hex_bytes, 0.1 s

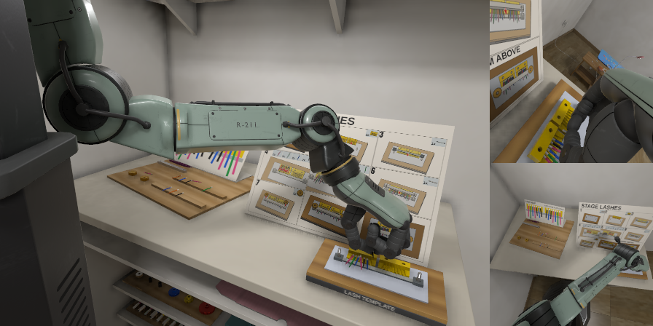R 245 333 481, 3 100 -1, 91 -3 -41, 0, tips 22 47 129, 25 64 130, 8 53 80, -13 50 72. Base. Camera 384, 1 32 95, 100 -3 0

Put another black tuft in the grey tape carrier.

800800800800800800FFF800800800800800800800800800800800800800800800
